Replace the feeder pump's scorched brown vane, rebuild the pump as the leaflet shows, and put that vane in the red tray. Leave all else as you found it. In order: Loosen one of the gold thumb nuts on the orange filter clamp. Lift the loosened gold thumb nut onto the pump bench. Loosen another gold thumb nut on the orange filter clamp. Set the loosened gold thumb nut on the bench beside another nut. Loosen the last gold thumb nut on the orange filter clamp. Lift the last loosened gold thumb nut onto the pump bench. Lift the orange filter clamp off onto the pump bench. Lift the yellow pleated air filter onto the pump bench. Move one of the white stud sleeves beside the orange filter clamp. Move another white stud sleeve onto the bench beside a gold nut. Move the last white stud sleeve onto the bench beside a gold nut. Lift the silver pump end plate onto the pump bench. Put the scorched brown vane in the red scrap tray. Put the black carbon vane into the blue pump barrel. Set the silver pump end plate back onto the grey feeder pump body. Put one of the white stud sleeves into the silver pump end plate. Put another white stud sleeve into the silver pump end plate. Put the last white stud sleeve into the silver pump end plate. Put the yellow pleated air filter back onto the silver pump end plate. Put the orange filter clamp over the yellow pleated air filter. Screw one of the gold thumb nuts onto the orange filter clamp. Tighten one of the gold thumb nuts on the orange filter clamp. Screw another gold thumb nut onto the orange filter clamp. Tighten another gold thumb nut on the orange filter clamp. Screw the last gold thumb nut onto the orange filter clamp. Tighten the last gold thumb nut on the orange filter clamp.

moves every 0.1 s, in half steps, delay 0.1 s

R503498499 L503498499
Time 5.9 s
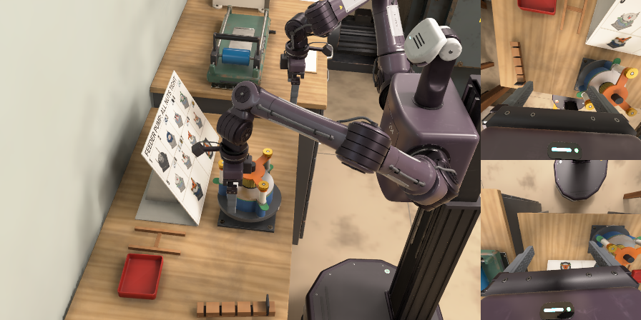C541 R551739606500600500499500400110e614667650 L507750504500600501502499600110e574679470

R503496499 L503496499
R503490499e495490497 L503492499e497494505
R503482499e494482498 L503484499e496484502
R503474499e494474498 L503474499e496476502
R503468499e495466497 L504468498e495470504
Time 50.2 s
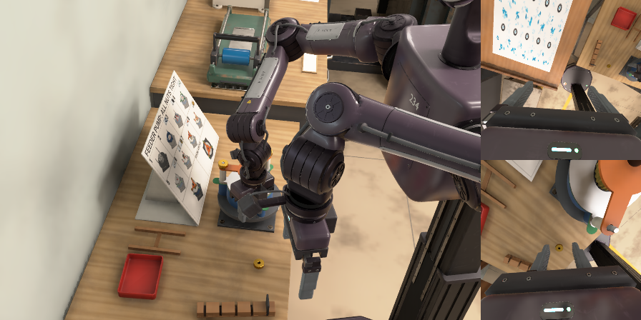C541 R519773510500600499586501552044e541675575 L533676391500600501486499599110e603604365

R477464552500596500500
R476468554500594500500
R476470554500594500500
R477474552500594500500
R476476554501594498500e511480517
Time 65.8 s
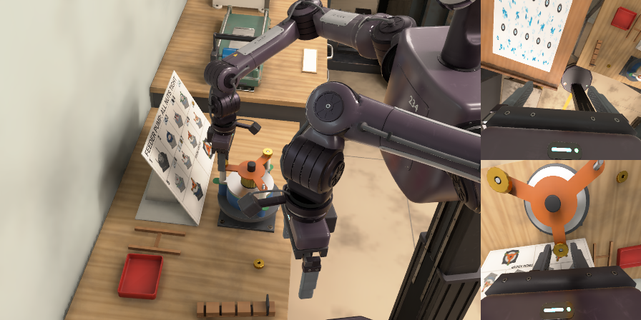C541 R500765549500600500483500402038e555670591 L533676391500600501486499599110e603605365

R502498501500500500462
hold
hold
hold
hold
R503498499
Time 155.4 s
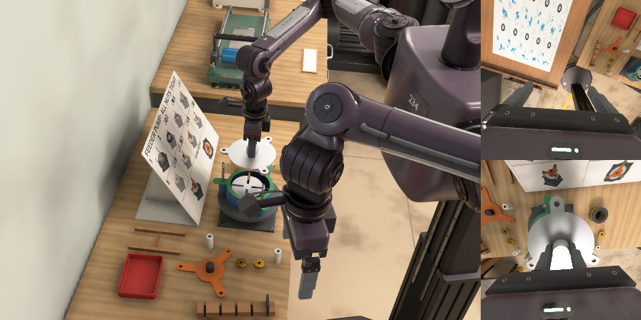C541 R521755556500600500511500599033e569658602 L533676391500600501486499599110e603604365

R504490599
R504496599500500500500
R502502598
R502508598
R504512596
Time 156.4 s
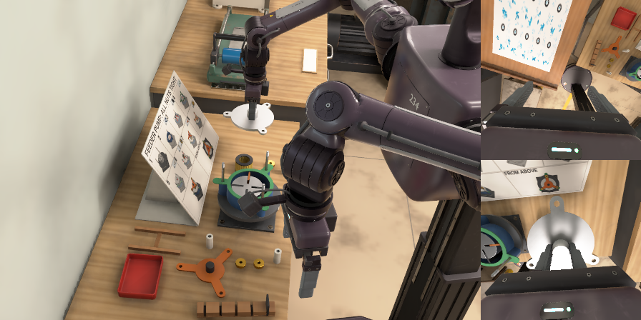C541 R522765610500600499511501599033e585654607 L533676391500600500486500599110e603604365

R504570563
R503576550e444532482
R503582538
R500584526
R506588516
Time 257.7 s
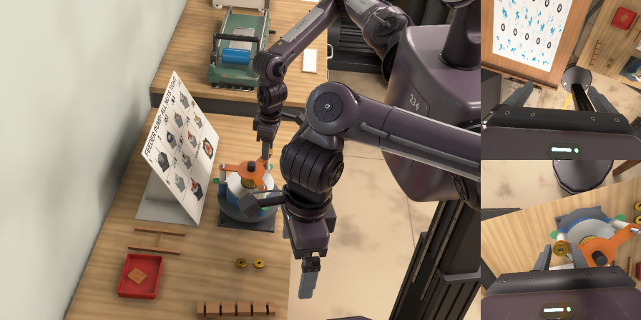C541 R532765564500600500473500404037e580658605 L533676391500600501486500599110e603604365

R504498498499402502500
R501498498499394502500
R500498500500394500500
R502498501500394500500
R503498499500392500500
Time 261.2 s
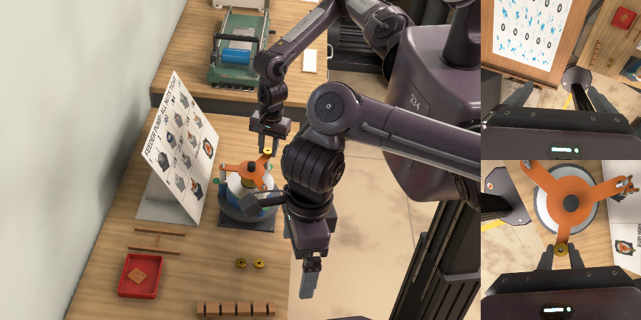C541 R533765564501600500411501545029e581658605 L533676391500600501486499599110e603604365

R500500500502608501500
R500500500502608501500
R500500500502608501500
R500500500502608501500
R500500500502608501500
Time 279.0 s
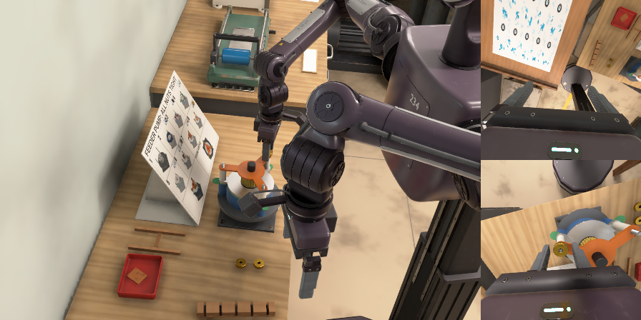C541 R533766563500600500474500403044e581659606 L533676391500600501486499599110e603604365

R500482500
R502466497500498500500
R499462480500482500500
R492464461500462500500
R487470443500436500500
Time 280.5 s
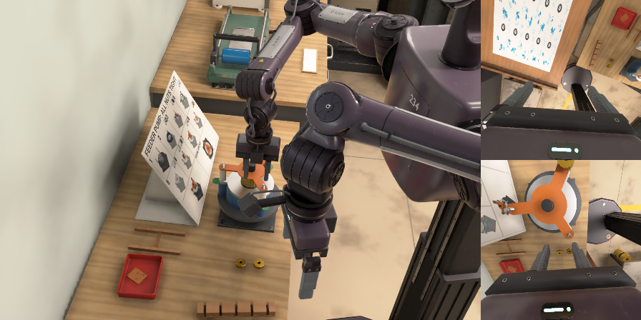C541 R523755526500600500599500489044e550665589 L533676391500600501486500599110e603604365

R487530433500400500500
R485540432499402502500
R485550432499404502500e455518427
R487566436500410500500
R487580441499420502500
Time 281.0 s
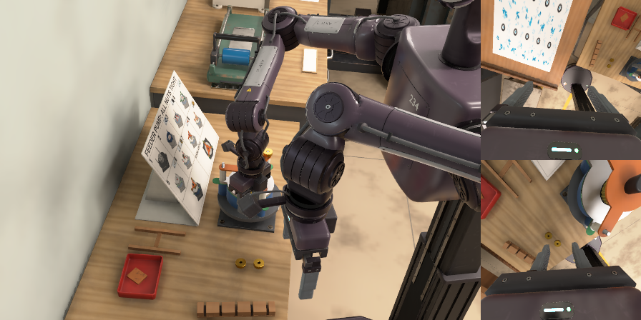C541 R518766506500600500559500580044e536668571 L533676391500600501486499599110e603604365

R490590453499440502500
R495596468499460502500
R498594482497478501500
R499586490497492501500
R501564496499498502500
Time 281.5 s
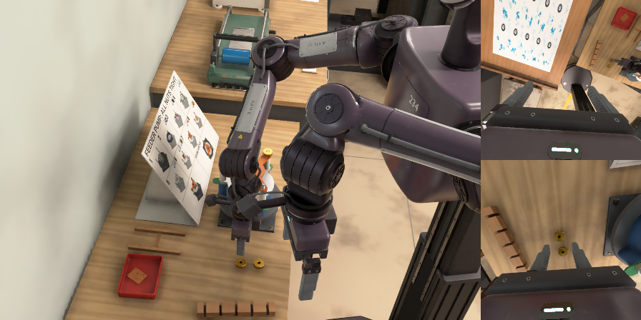C541 R515791493500600500512500599044e532679553 L533676391500600501486499599110e604604365

R502540501
R502518504
hold
hold
hold
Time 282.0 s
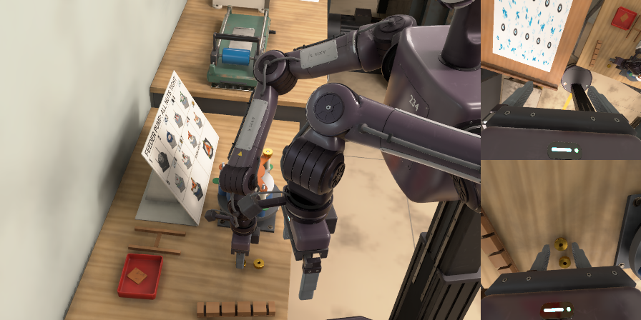C541 R515801493500600500511500599044e533685548 L533676391500600501486499599110e603604365

hold
hold
R501498503
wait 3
R503514502
R503526502501500498500
R503526502
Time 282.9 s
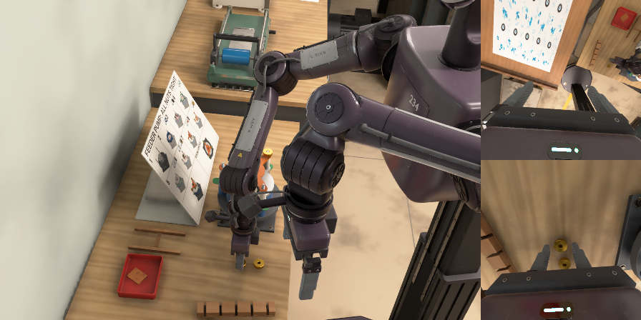C541 R515804493500600500511500599044e533686548 L533676391500600501486499599110e603604365

R502520501
R502512501
hold
hold
hold
R502498501499500502460
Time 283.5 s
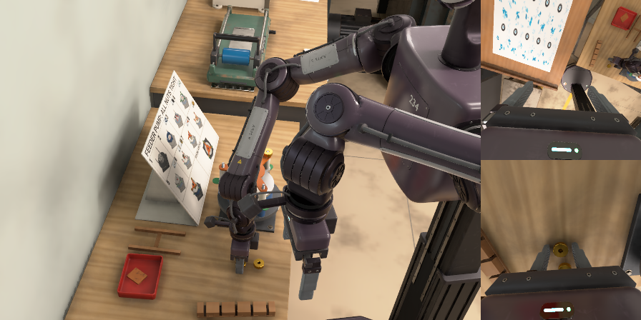C541 R515807493501600500511500599044e534688546 L533676391500600501486499599110e603604365

R502498501500500500460
R502498504500500500460
R502498501
hold
R502500501500500500469
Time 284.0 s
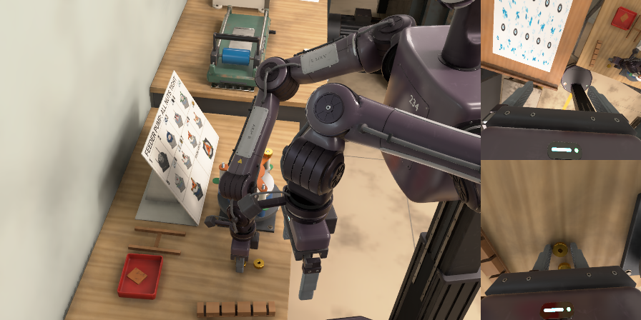C541 R515807493500600500511500599031e534688546 L533676391500600501486499599110e603604365

hold
hold
R502488504
R500470507
R496448521500488500500
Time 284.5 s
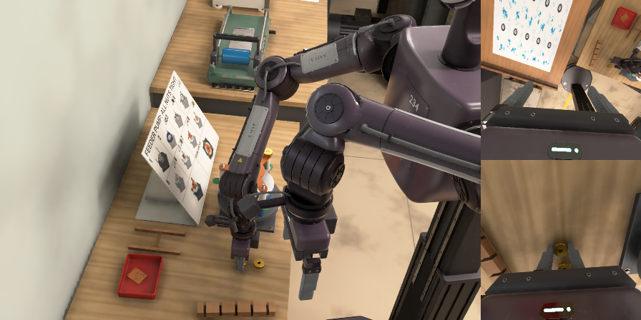C541 R515806493500600500511500599028e534688546 L533676391500600501486499599110e603604365

R491426542500470500500
R487418559500452500500
R485418569498440499500
R484422575499432497500
R481426579501428498500
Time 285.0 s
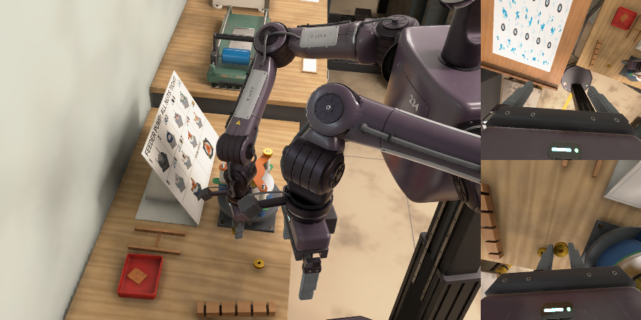C541 R511785507500600500471500596028e533673561 L533676391500600501486499599110e604604365

R481428579500424500500
R480430580500422500500
R481432583500420500500
R481434586500418500500e541460554
R481440586500418500500
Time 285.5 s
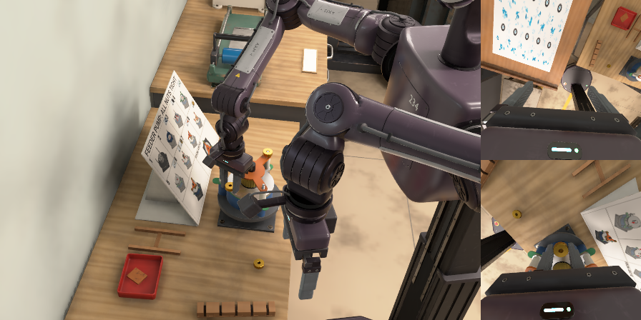C541 R505766530500600500413500550028e539655579 L533676391500600501486499599110e603604365

R481450586501420498500e539480543
R482468574500436500500e530496527
R486494553500458500500
R493512529502478501500
R498522511502492501500
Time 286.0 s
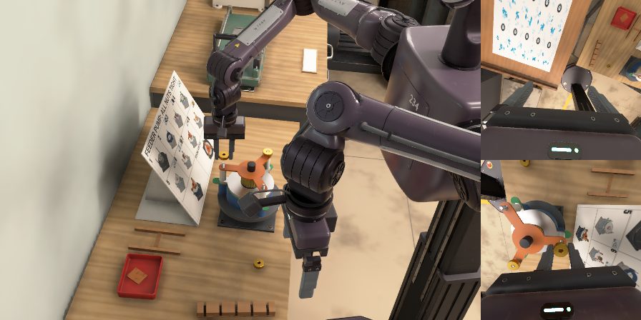C541 R500758549500600500400500495028e550651590 L533676391500600501486499599110e603604365

R502520501
hold
hold
hold
R503498499
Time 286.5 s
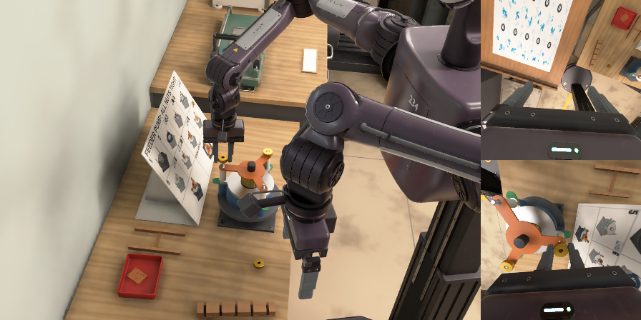C541 R500761550500600500400500493028e549652589 L533676391500600501486499599110e603604365

hold
hold
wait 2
R504498498
hold
hold
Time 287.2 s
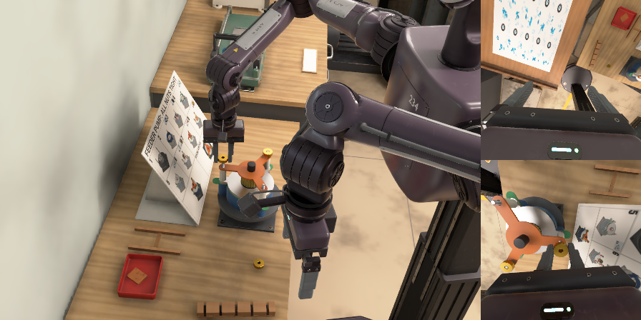C541 R500761550500600500400500493028e549652589 L533676391500600501486499599110e603604365

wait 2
R502500497
R502506497
R503510499
hold
R503500499
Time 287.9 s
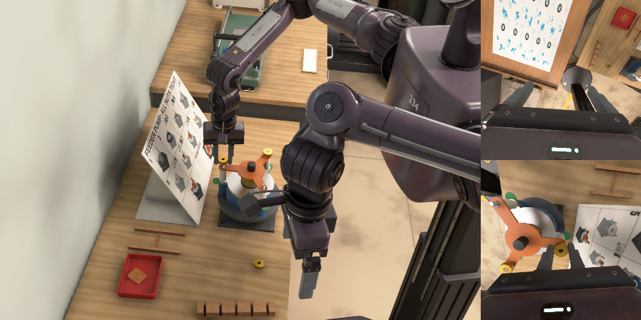C541 R500763549500600500400500493028e549652589 L533676391500600501486499599110e603604365

hold
hold
R503504499
R503508499
R503508499
R502506501500508500500
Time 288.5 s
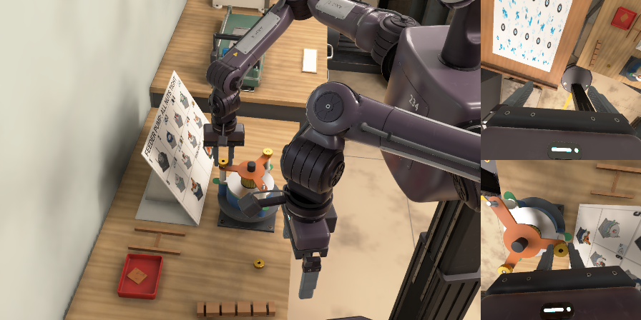C541 R500764549500600500400500493028e548653588 L533676391500600501486499599110e603604365

R502504501500546500500
R503502499500586500500
R502502501500604500500
R502502501500608500500
R502502501500610500500e500510500
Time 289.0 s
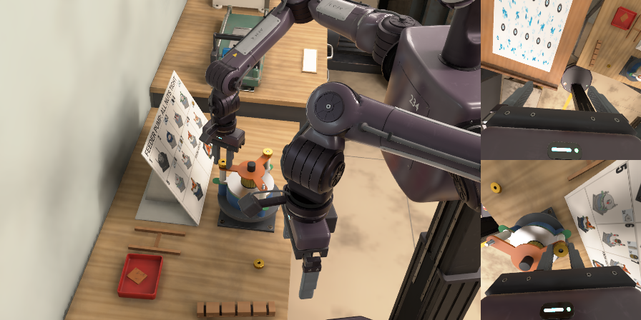C541 R500765549500600500416500554028e549656589 L533676391500600501486499599110e603604365

R502502501500608500500 Le495496504
R502502501500608500500
R503502499500608500500
R503502499500608500500
R503502499500608500500
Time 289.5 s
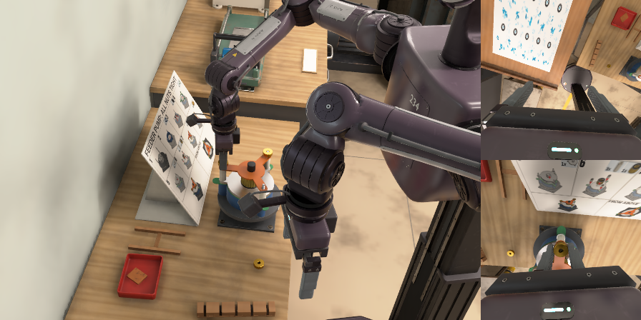C541 R500765549500600500504500600028e550658590 L533676391500600501486499599110e603604365

R503502499500608500500
R503502499500608500500
R503502499500608500500
R503502499500606500500e498510496
R503502499500606500500
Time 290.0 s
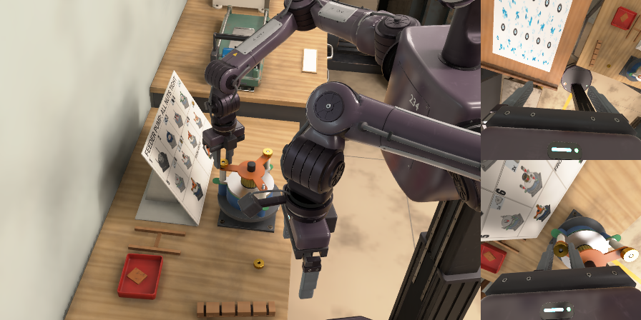C541 R500765549500600500588500547028e552662591 L533676391500600501486499599110e603604365

R503502499500608500500
R501502498500608500500
R501500498500608500500
R501500498500608500500e496508495
R501500498500608500500
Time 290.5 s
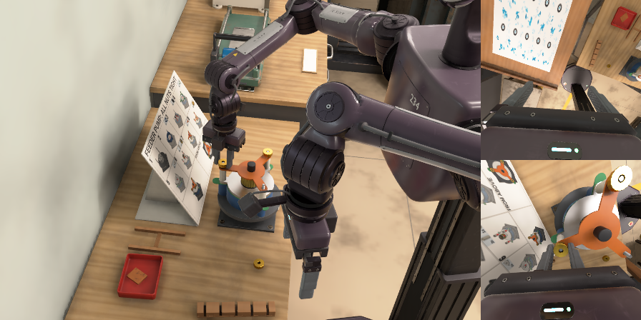C541 R500765549500600500586500449028e553665591 L533676391500600501486499599110e603604365

R501500498500608500500
R501500498500608500500
R500500500500606500500e498504499
R500500500500600500500
R500500500500562500500
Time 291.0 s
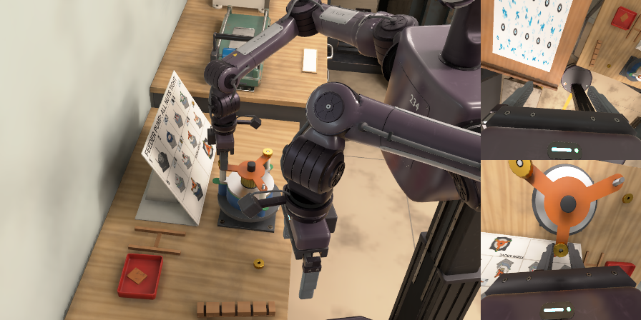C541 R500765549500600500501500400028e554667591 L533676391500600501486499599110e603604365

R500500500499520502500
hold
R500500500500500500500
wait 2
R500500500500500500515
R500500500499500502510
hold
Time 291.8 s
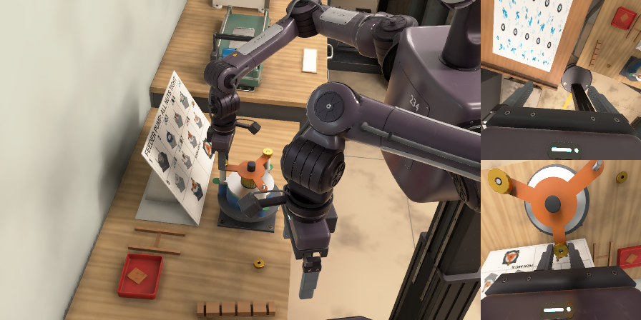C541 R500765549501600500482500402028e554667591 L533676391500600501486499599110e603604365

hold
hold
hold
R503498499500492500500
R503498499502454501500
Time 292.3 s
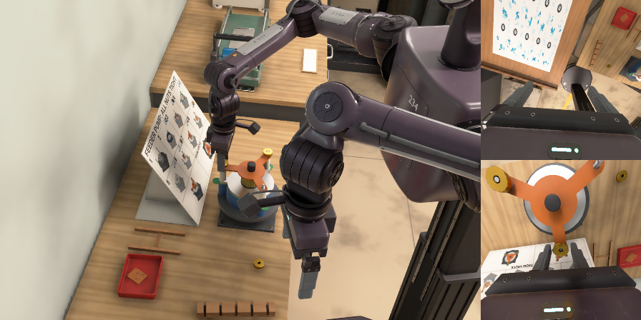C541 R500765549500600500483500402038e554667591 L533676391500600501486499599110e604604365

R503498499502414501500
R503498499500396500500
R503500499500392500500
R503498499500392500500e488490492
R503498499500394500500
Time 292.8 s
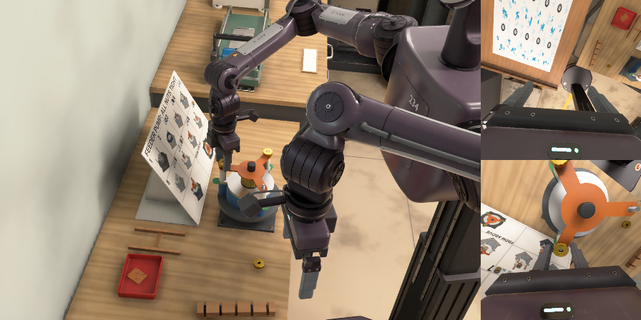C541 R500765549500600500555500417038e554666591 L533676391500600501486499599110e604604365

R502498501500394500500
R503498499500392500500
R503498499500392500500e492486497
R503498499500394500500
R502498501500394500500
